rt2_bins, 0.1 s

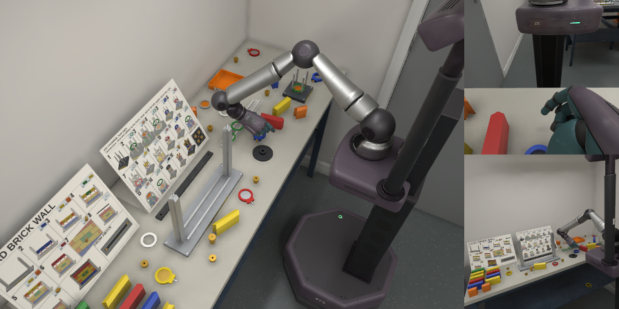R 470 -2 71, -14 -60 -79, -97 23 0, 42, tips 15 7 124, 15 86 125, 6 43 74, -10 41 66, -22 39 60. Base. Camera 1 1083 1258, 32 -56 -76, -86 -50 0

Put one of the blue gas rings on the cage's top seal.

0 132 129 126 124 128 139 143 128 128 128 128 128 128 128 128 128 128 128 128 128 128 128 128 128 128
